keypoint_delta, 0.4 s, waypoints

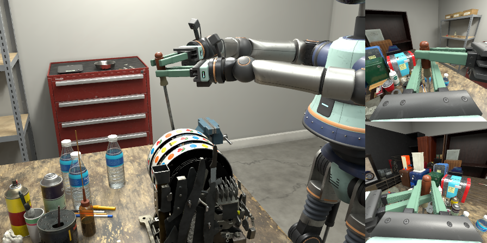R -69 209 1015, -69 5 -73, -72 11 69, 23. L -61 237 1016, -95 8 30, 29 -3 96, 22. Camera 1540, -1 35 94, 100 2 0

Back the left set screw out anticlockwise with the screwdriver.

R501501499484501515517496484 L500502500502502508496502485
